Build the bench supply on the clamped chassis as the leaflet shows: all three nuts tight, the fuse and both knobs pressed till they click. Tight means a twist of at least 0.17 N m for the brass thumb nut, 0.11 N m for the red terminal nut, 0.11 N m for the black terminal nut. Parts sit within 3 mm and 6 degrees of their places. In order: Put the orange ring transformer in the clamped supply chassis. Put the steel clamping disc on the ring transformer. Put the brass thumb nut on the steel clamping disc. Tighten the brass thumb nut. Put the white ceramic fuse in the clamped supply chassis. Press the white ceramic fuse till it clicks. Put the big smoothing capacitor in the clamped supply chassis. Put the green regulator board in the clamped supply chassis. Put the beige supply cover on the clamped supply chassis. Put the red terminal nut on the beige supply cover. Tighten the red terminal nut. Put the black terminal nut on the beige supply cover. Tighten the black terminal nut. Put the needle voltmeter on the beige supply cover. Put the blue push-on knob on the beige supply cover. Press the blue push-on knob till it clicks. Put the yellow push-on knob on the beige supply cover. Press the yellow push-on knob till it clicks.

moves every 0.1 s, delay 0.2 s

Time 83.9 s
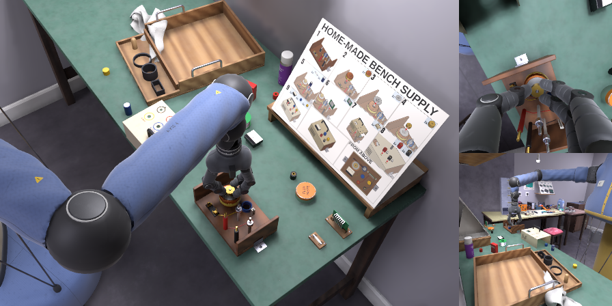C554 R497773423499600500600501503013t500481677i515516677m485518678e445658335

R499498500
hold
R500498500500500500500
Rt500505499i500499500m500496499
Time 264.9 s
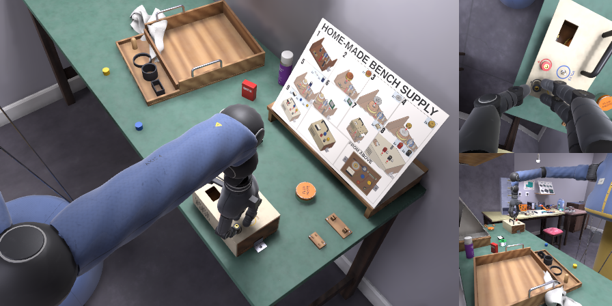C554 R501762391499600499543501590018t500479677i515519678m485520678e432646316

R500498500500451501500
R500498501500451500500e502494503
R500499501500451500500
R500498502500451500500
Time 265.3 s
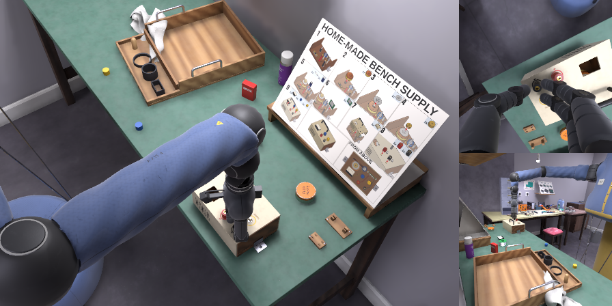C554 R502762391499600499472500596018t500479677i515519678m485520678e432643317

R500498501500451500500e502495503
R500498502501451500500
R499498502501451500500e502491504
R499498502500451500500
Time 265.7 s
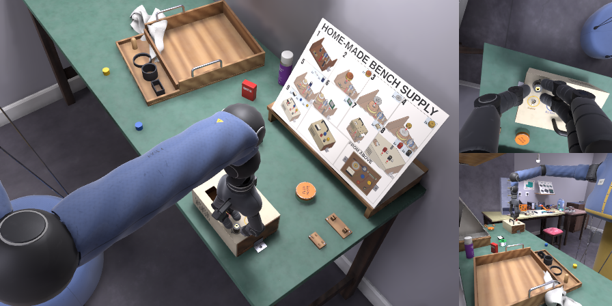C554 R502762391499600499421500561018t500479677i515519678m485520678e433641318

R499498502500451500500
R499499502500451500500
R499498502500451500500e503493505
R498498502500451500500
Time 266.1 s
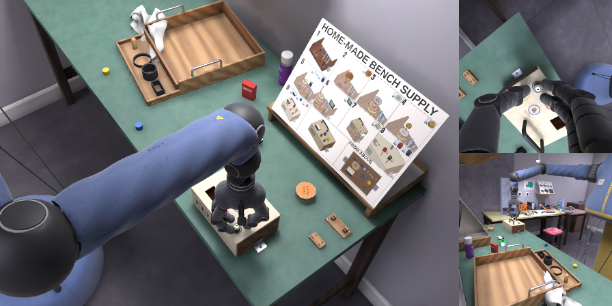C554 R503762391499600500401499485018t500479677i515519678m485520678e434637320

R497498502500451500500
R497498502500451500500e502493504
R498498502501450500500
R498498502501449501500
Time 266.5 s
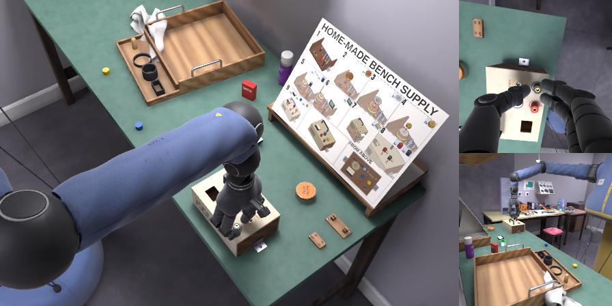C554 R502762392499600499436499423018t500479677i515519678m485520678e434633321

R497500501500449500500e503493506
R497504501500450500500
R497506501500456500500
R498505501500473500500
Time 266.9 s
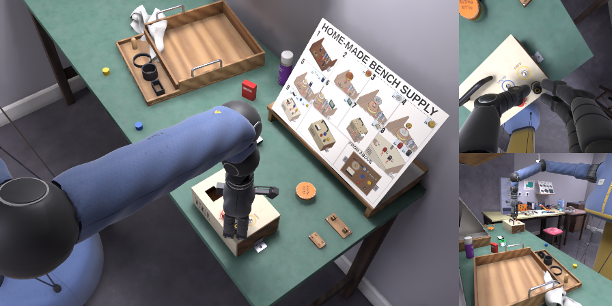C554 R502763392499600499496499400018t500479677i515519678m485520678e435630322

R498503500
Re500508498
hold
hold
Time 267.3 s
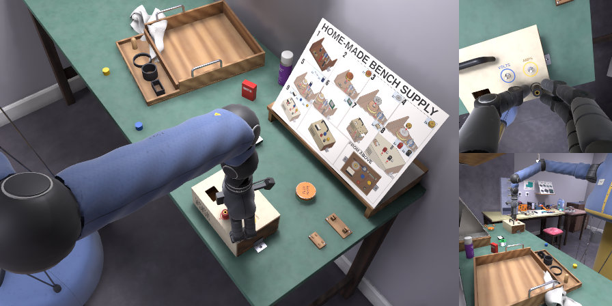C554 R501765392499600499528499404018t500479677i515519678m485520678e435630323

hold
R498499501t500506500i500496500m500495500
hold
R498498500501501500500t500506499i500496500
R498498500t500506500i500496500m500495500
